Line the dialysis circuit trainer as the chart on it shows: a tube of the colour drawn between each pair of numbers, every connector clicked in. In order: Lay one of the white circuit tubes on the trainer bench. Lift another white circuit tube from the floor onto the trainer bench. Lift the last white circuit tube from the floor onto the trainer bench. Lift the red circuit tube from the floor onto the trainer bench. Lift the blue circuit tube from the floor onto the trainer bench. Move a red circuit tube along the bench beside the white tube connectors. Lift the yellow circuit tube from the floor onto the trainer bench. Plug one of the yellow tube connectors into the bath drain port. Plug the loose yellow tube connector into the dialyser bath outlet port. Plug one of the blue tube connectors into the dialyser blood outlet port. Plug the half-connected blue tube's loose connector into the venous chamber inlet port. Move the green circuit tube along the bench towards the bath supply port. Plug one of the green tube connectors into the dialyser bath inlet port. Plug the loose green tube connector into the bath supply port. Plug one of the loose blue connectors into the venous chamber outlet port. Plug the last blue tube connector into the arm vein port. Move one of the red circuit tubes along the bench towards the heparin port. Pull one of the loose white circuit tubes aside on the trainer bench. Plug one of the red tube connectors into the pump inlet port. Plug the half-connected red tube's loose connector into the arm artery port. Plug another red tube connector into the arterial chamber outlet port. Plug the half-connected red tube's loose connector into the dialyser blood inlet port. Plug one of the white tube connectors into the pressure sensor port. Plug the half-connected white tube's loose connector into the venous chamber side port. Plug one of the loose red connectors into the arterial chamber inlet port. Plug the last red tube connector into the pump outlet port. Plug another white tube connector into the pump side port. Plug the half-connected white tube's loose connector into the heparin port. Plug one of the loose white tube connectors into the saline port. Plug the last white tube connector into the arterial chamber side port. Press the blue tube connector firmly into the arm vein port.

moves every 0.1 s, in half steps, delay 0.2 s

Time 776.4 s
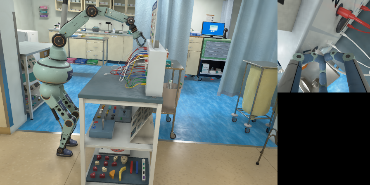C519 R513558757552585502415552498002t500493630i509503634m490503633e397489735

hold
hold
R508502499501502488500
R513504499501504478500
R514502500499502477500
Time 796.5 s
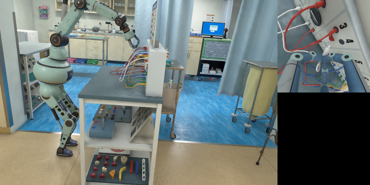C519 R500555698556582511540485410000t500489632i504501630m494507634e384476710

R539494501510512497500i490495493
R533498502504504498500
R524498500
R511500498
hold
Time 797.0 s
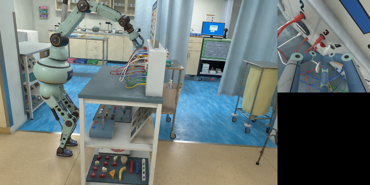C519 R509554698559580513530494405000t500489632i504501630m494507634e389481708

R500500500
R500500500500502500500
hold
hold
hold
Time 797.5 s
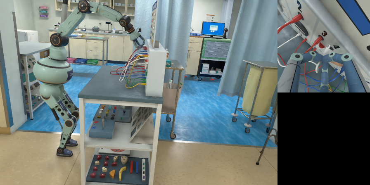C519 R510554697559580513529494404000t500489632i504501630m494507634e390482708

R500502500
R501506498499502502500
R500510497500506503500
R500510497500510503500
R500510497499512504500
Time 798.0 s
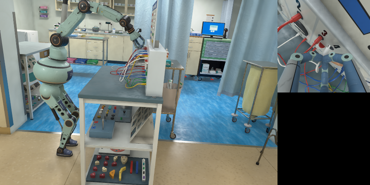C519 R510554697559580512528494404000t500489632i504501630m494507634e391482708

R502510497499514504500
R502508497499514504500m512488488
R503506500499514504500
R504504501499512504500
R508504499500508503500
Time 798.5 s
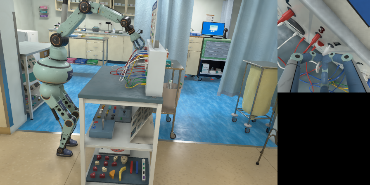C519 R510557696556583504515495401000t500489633i504501630m494507634e392483710

R511502498
R511502498
R507502500
R509500501
Rm512487487
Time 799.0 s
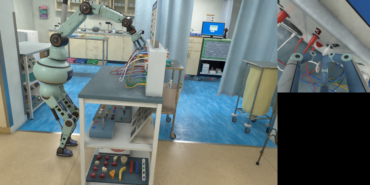C519 R512558696555583502512495401000t500489633i504501630m494507634e394485710

hold
R507500500
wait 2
R504500501
R499498502
R493492503
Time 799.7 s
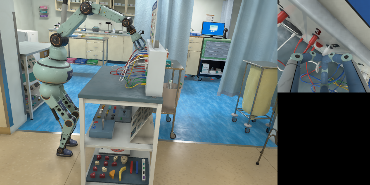C519 R512558696555583502512495401000t500489633i503501630m494507634e394485710

R488488506
R490484507t500507496i493497496m509489490
R494480508
R498484506
R499488504t500508495
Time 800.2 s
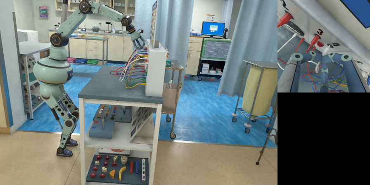C519 R510555697556583502512495401000t500489633i504501630m494507634e391482711

hold
hold
hold
R498504499
R500508497
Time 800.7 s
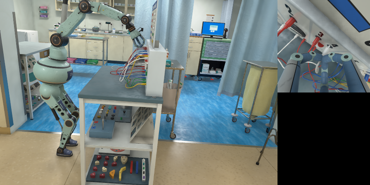C519 R510553698555583502512495401000t500489633i504501631m494507635e391482711

R501510496500502503500
R501512496499502504500
R499514494499502504500
R499514494501502506500
R500514493501502508500
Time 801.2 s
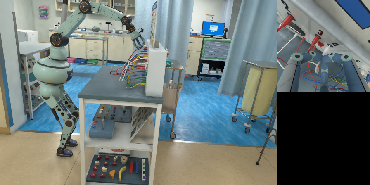C519 R510555697554584502511495401000t500489633i504501631m494507635e392483710

R503512492500504510500
R506512495499504509500
R510510497500502507500
R511506498
R511502498
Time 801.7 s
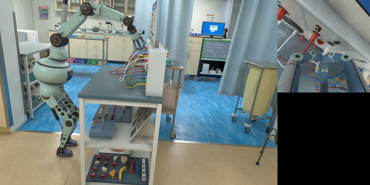C519 R510559695547588501508496400000t500489633i504501631m494507635e397487710

R510500500
Ri493497495m511489489
R509500501t500510494i492496494m512489488
Rt500510493i490496493m513488486
Rt500511493i490495492m514488486
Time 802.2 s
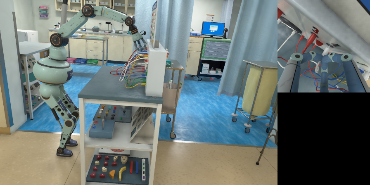C519 R511559695546589501508497400000t500489633i503501630m493507635e398489709

hold
R507500500
R503500500
R500498500
R495492504
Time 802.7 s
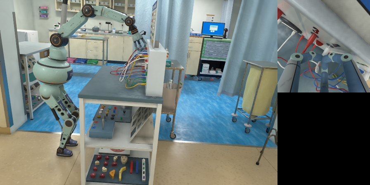C519 R511559695546589501508497400000t500489633i503501630m493507635e398489709

R491486506m514487485
R490482507t500508495i493497495m510489489
R494480508
R500484507
R502490504
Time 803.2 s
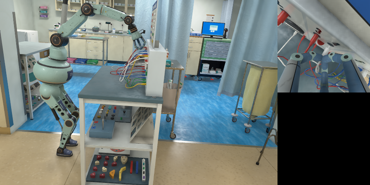C519 R510555697547589501508496400000t500489633i504501630m493507635e396486710

hold
R500498500
hold
hold
R498502499
R500506497
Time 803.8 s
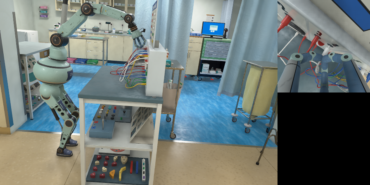C519 R510554697546589501508496400000t500489633i504501630m493507635e396486710

R500508497499502502500
R498512496
R501512496
R502512494502502501500
R505510496502504501500
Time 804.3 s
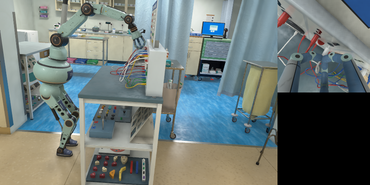C519 R510556696546589500508496400000t500489633i504501630m493507635e396487710

R510506497
R512502501
R510500500
R507500500
R508500499t500509494i492497494m512489488
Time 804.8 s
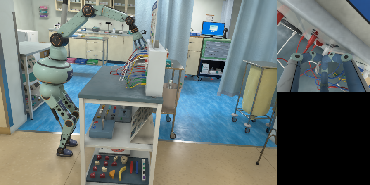C519 R512558696545589500506497400000t500489633i503501630m493507635e398489710

Rt500510493i491496493m513488486
Rt500511493i490495492m514487485
hold
hold
R507502500495500487500
R510502500493500475500
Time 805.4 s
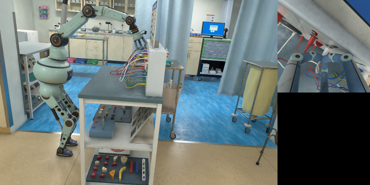C519 R512558696545589500506497400000t500489633i503501630m493507635e399490710

R513500499491502474500
R517500500492504480500
R519500501493504485500
R517502500495504489500
R513502499496502492500m514489486
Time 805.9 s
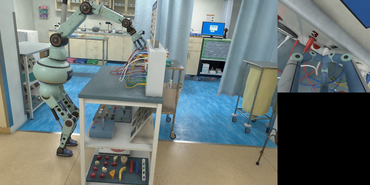C519 R514558696560579493503490401000t500489633i503501630m493507635e394484712

hold
R508502499
R501502498
R498502499
R496502499
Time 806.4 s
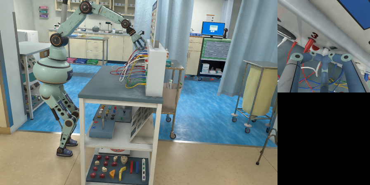C519 R514558696563577492502488401000t500489633i503501630m493508635e393483712

hold
Rm513488487
Rm513488487
hold
Rt500508495i492496494m510491491
Rt500503498i497499498m504497497
R500500500t500494500i508505501m493502499
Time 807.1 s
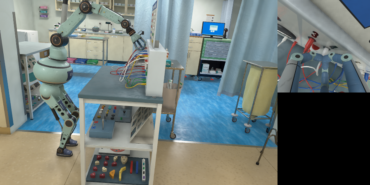C519 R514558696563577491502488401000t500489633i503501631m494508634e392482712

Rt500492500i512508501m490503499
Rt500493500i511508502m491502499
hold
Ri503502501m497500500
hold
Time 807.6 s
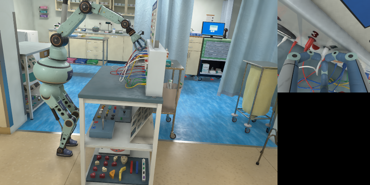C519 R514558696563577491502488401018t500482633i514508632m486510633e392483712

hold
Ri501500500
R498500499
R496500499
R493498500
R489496502
R484494501
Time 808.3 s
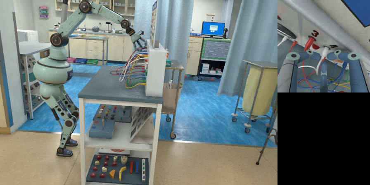C519 R513558695563577492502488401021t500481633i516509632m484510633e391482712

R480488501
R474480501
R464474506499498502500
R455470508496492502500
R461476507483478507500
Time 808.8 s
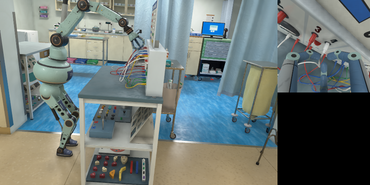C519 R506554696563577492502487401021t500481633i516509632m484510633e385477713

R473484508469464510500
R483490507465456512500
R483492507464454513500
R484492506465454512500
R484492508465454512500
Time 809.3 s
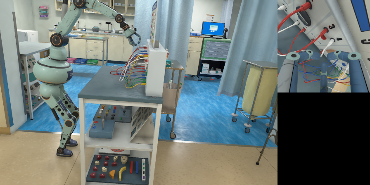C519 R499550698560580491531467411021t500481633i516509632m484510633e379473714

R487494508466454513500
R488494506466454513500
R488494506467452511500
R487496508467452511500
R487496508467452511500
